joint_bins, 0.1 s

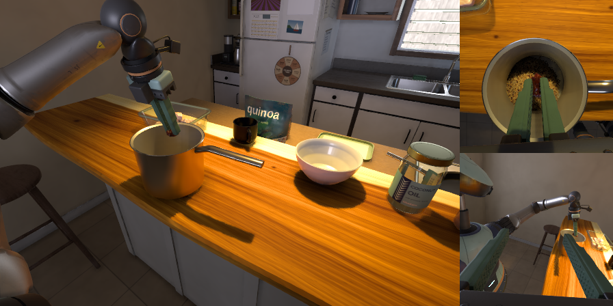R joints 78 36 -15 94 -38 85 -25, 322 -123 1440, -30 95 -8, 95 31 6, 80. L joints 134 74 -104 94 -84 101 27, 437 443 1217, 31 4 -95, 14 -99 0, 10. Torso joints 405. Camera 113 52 1449, 70 49 -52, 58 -82 0

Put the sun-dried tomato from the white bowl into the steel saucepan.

128 128 128 128 128 128 128 255 122 134 126 134 124 121 128 32 128
